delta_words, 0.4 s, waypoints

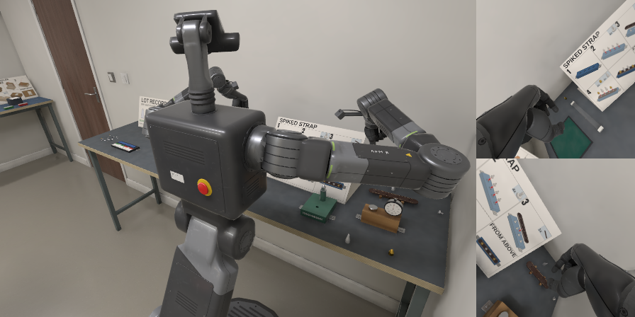R 468 444 891, 20 97 -10, 43 0 90, 4, tips 15 33 124, 16 60 126, 6 43 74, -10 40 66, -21 39 59. L -14 397 1212, 0 100 0, -78 0 -63, 12, tips 15 -28 124, 15 -66 125, 6 -44 74, -10 -40 66, -21 -39 59. Base. Camera 699, -3 45 89, 100 7 0

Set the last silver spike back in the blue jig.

R right 140 down 75 near 47 tipnear 11 cw 7 tipright 20 close 4t500504499i500496500m500500501r500500500l500500500 L right 0 tipaway 0 close 1t500500500i500500500m500500500r500500500l500500500 B500500500
